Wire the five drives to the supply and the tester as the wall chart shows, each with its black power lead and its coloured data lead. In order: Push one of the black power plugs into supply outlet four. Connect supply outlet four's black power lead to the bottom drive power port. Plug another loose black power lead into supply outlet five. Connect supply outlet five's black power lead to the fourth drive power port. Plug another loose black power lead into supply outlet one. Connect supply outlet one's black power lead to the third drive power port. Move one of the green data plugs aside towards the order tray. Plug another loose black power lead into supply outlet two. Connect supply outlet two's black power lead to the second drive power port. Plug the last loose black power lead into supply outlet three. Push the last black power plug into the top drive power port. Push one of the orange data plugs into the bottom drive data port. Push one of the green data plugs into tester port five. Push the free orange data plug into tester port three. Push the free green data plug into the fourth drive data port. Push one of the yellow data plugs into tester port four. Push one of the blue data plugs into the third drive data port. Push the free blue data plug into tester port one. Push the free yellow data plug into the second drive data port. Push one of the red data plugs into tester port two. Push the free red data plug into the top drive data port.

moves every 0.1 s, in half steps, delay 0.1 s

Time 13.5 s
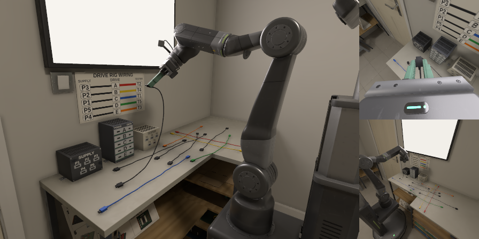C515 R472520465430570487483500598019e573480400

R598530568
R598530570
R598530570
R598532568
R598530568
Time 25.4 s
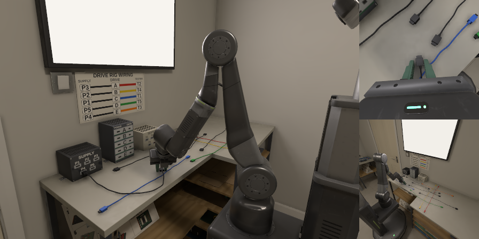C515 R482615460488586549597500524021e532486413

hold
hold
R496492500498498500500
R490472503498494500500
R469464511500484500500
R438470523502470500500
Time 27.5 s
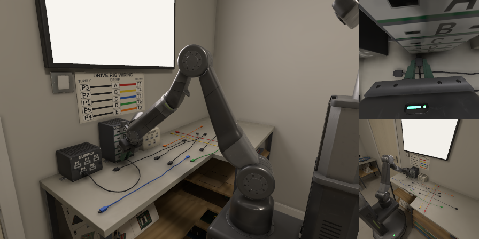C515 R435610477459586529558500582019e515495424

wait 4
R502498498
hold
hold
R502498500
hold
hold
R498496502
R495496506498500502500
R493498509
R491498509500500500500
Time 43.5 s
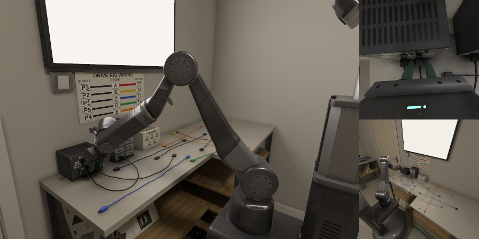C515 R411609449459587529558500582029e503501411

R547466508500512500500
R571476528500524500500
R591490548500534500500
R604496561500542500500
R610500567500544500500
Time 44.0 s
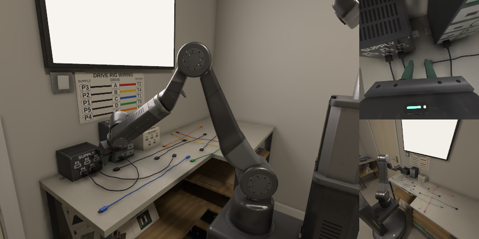C515 R428604456465586536573500568029e513495412

R612500567500546500500
R612500567500546500500
R612500567500546500500
R612500567500546498500
R610500565500546498500
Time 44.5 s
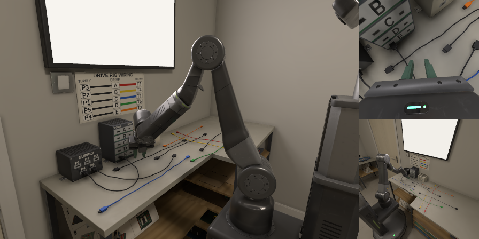C515 R458604474483587547595501532029e525490417

R610500567502544500500
R610500567502544500500
R604500563500544500500
R593504556500538498500
R572508546500530498500
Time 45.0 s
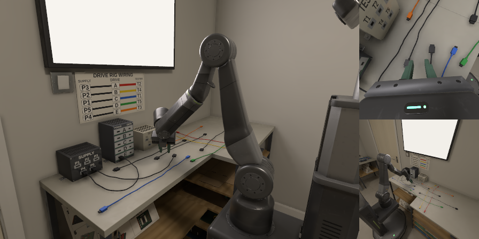C515 R487605491503587550600501491029e533487423

R547512532502520500500
R524514520502510500500
R511512511
R505508506
R502504502
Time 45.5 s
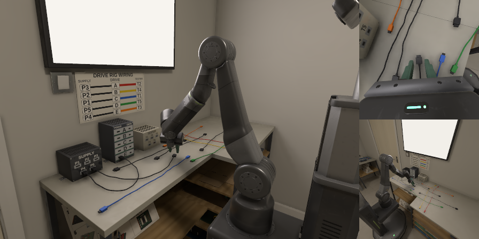C515 R496608498510587549598500479029e533488428

R500502500
hold
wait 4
R500500498
hold
hold
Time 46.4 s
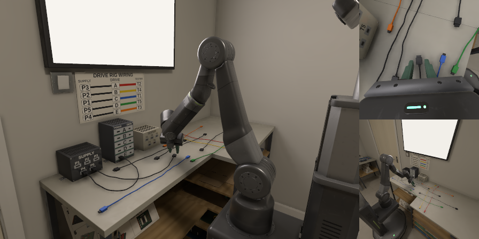C515 R496609498510586549598500479029e532489428

hold
R500512502
R501526506500498500500
R503526506
R502518502
R500512500
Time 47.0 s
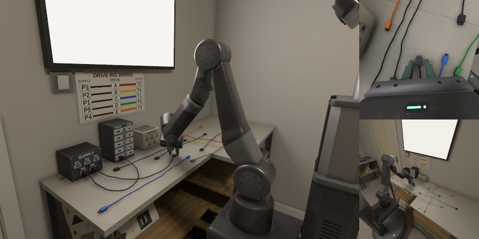C515 R496613499510586549598500480029e530490431

R500508502
hold
hold
R502502500500498500471
hold
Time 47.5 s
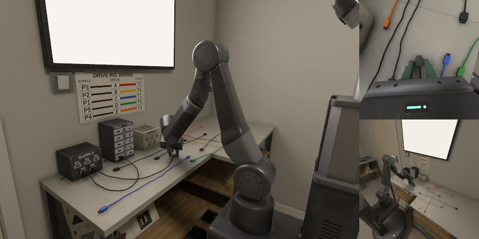C515 R496615499510586549598500480029e528491432

hold
hold
hold
hold
R498490500
R492472497500496500500
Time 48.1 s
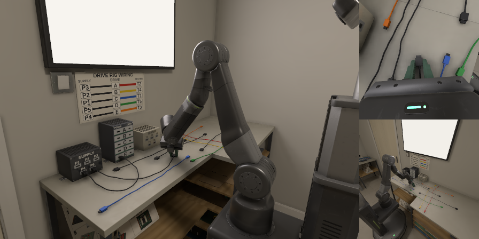C515 R496615499510587549598500481019e528491432

R475460486500484500500
R452464474500470500500
R433472464500460500500
R420478457500452500500
R412480453500448502500
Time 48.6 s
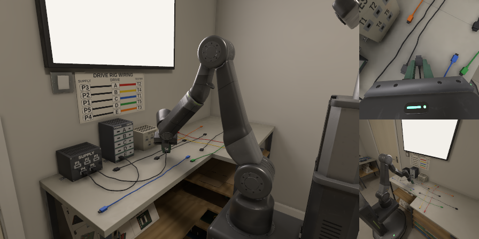C515 R484606493498586550600500505019e532488426

R410480454500446502500
R412480453500446500500
R412482453498446500500
R412482455498446500500
R412482455500448502500
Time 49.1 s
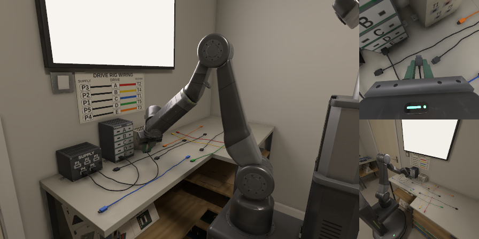C515 R459601481474587543585500553019e530488420

R416486463500452502500
R426496476500458500500
R439506489500468500500
R456510500500480500500
R474506506
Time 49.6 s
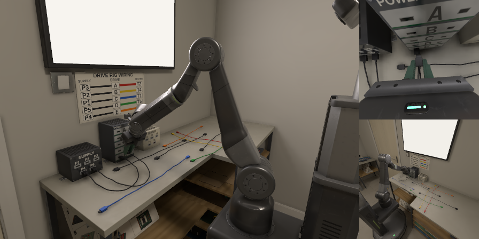C515 R439600474460586530560500580019e524490420

R487502507500498500500
R494500505
R498498504
hold
hold
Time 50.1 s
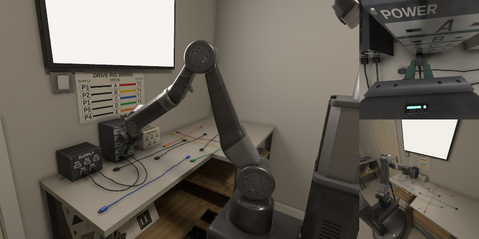C515 R435601476459587529558500581019e520492421

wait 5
R496496504500498502500
R489496511
R489498511
R489498509
R489498507
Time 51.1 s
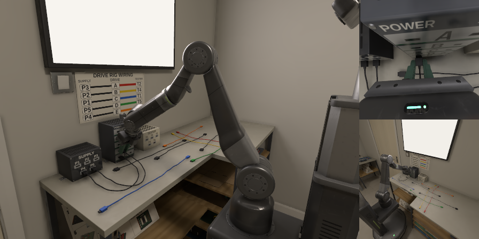C515 R433601478459586529557500582019e519493422

R487498509
R481498514
R475498516
R479498516
hold
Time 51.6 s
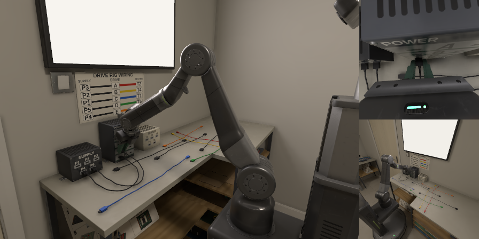C515 R432601479460587528557500582019e517495424

R494498505
R504498498
R506498497
R506498497
hold
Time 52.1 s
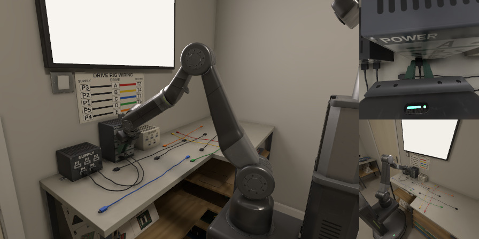C515 R432601479458586529557500582019e517494423

hold
R506498497500500500510
hold
hold
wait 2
R500498500
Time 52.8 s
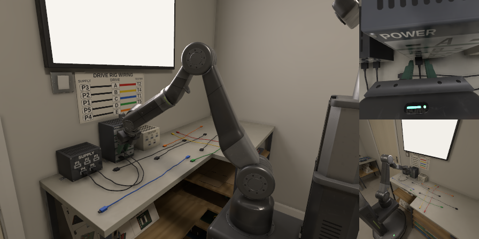C515 R432601479458586529557500582029e518494423

R508490499
R520474498500504500500
R539470513500514500500
R558482539500528500500
R572496568500540500500
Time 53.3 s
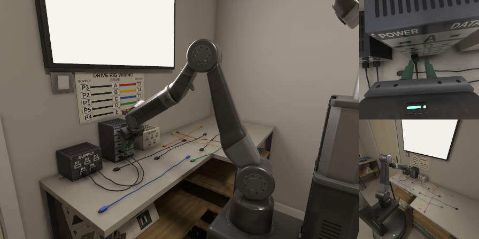C515 R438597481461586532563500578029e522491422

R582504585500548500500
R586508593500554500500
R591510595500556498500
R591510595500556498500
R589510595502556500500
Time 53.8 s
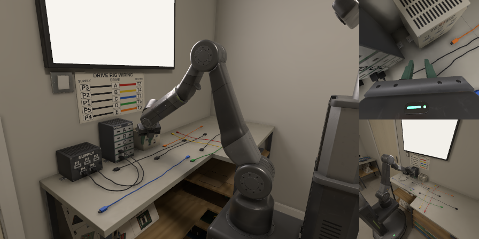C515 R460598504480587545592500540029e526491428

R589510595502556500500
R588510593500554500500
R588510593500554500500
R588510593502554500500
R588510593502554498500
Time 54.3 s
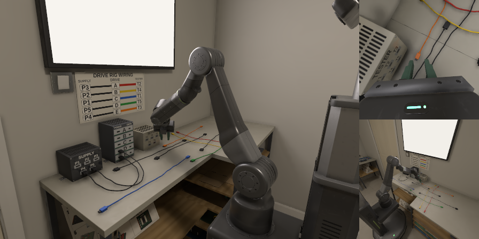C515 R484602530504587550599501490029e526495441

R586508591500554498500
R580510585500550500500
R573510576502544500500
R557514559502534500500
R538516541500522500500
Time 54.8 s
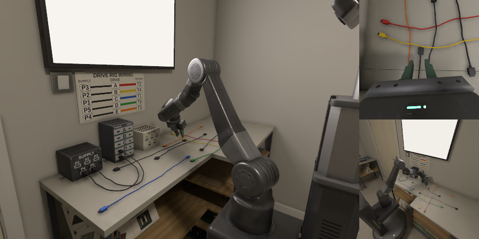C515 R506605552526587542585500447029e526503458

R522514522500512500500
R511510509
R504506504
R502504500
hold
